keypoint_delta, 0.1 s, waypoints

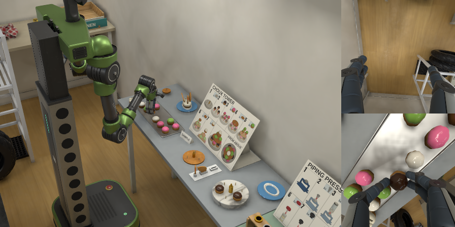R -123 1390 2135, 1 100 0, -26 0 -97, 33, tips 0 -26 145, 12 24 146, -12 25 147. L -699 1387 2668, 0 100 0, -88 0 -48, 126, tips 0 75 145, 12 -74 147, -12 -74 147. Base. Camera 1444, 0 55 83, 100 1 0

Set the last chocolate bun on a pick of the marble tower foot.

R542463451500500483501500515t500504499i500498500m500496499 L500499499500501501500501501 B500500500
